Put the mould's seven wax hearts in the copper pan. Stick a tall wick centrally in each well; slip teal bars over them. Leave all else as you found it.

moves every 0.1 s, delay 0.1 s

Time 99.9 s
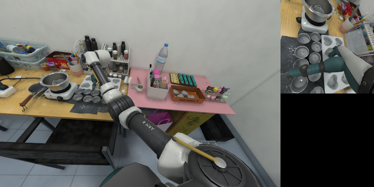C545 R443619375519596480419527553096t595477582i520542563m504637616r486615619l479537555e492586306 E462536

hold
R501507498
R501515498499500500500
R501520498499500499500
R501516499
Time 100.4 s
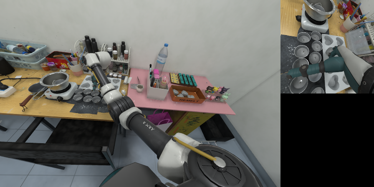C545 R444623375519596479419527552096t595477582i520542563m504637616r486615619l479537555e492588306 E462536

R500515498
R500512498
R498508499
R497504500
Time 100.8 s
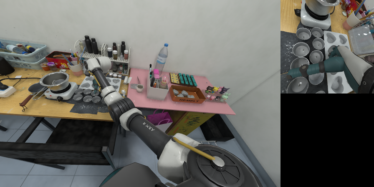C545 R444630375520596479419528552096t595477582i520542563m504637616r486615619l479537555e493589306 E462536

R497500501
hold
hold
hold
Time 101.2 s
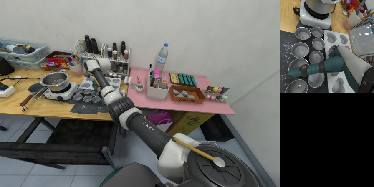C545 R443631376520596479419528552096t595477582i520542563m504636616r486615619l479537555e492588306 E462536

Rm500501499r501493502
Rm501502499r500493502
R500498498r500493502
Rm501502498r500493502
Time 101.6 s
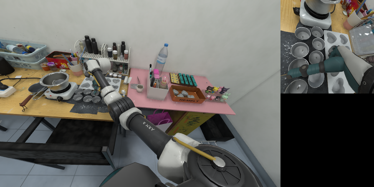C545 R443631376520596479419528552096t595477582i520542563m504636616r487610620l479537555e492588306 E462536

Rm500502498
Rr500493502
Rr500493502
Rm500502499
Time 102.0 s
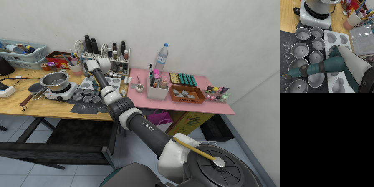C545 R443631376520596479419528552096t595477582i520542563m504636616r487605622l479537555e492588306 E462536

Rm500501500
hold
Rm501502499
Rm501503498
Rm502504497
Rm502505496
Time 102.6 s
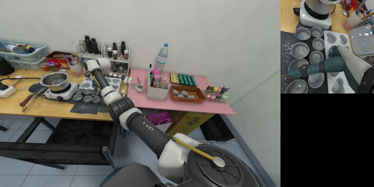C545 R443631376519596479419528552096t595477582i520542563m504635617r487604623l479537555e492588306 E462536

Rm502506496
R501499498
Rr500495501
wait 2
R500492498m501505496
R500486498
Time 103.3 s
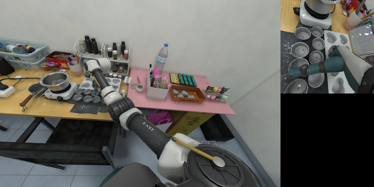C545 R443631376519596479419528552096t595477582i520542563m504636616r487605622l479537555e492588306 E462536

R500479498
R501479498m501504497
R500484498
R500492499m501504498
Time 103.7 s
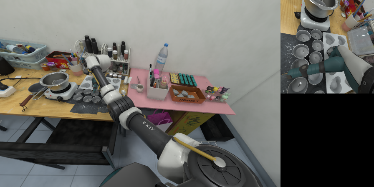C545 R443625375520596479419528552096t595477582i520542563m504636616r488604622l479537555e492587306 E462536

Rm502503498
hold
Rm503503498
Rm503504497
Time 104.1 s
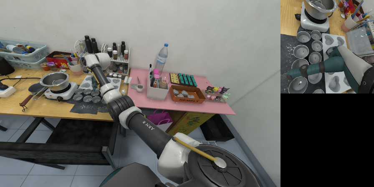C545 R443624375520596479419528552096t595477582i520542563m504635616r488604622l479537555e492586306 E462536

Rm502505497
R502492500501501500500m502505496
R506483502501503500500m501506496
R514472507501508500500
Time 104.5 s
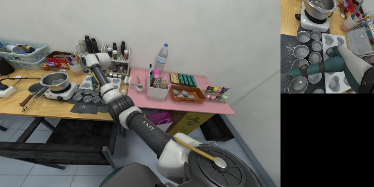C545 R443623375519596479420528553096t595477582i520542563m505635616r488604622l479537555e492586306 E462536

R522466512502513500500m500505496
R530464517502517500500m500505496
R535465519502519499500m501505496
R538466520502520499500m502504498
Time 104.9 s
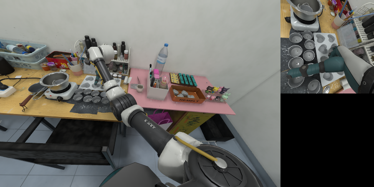C545 R451612380516596479429526565096t595477582i520542563m503636616r488604622l479537555e495585309 E462536

R538469518502520499500m503502499
R539472518502521500500m504502499
R541473518502521500500
R542475517502520500500
